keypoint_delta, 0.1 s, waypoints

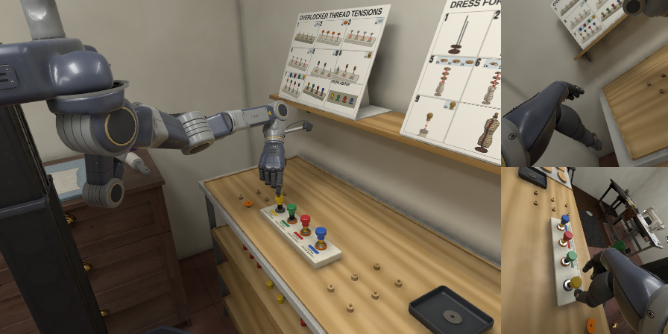R 49 477 890, 0 100 0, -18 0 -98, 24, tips 14 20 124, 15 75 125, 6 43 74, -10 40 66, -21 39 59. L -231 388 1188, 45 87 21, -78 50 -37, 96, tips 15 12 123, 21 -106 124, 4 -106 125, -13 -107 122, -28 -104 102. Base. Camera 589, -3 41 91, 100 8 0

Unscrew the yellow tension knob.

R499511500501500505500499496t500500500i500500500m500500500r500500499l500500500 L501499499498501501499502501 B500500500
